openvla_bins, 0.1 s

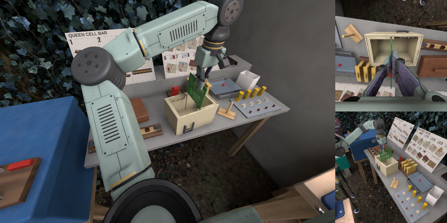R 140 -117 510, -3 64 77, -91 29 -28, 3. Base. Camera 548, 0 -69 -73

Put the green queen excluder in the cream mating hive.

128 129 130 128 128 128 0 128 128 128
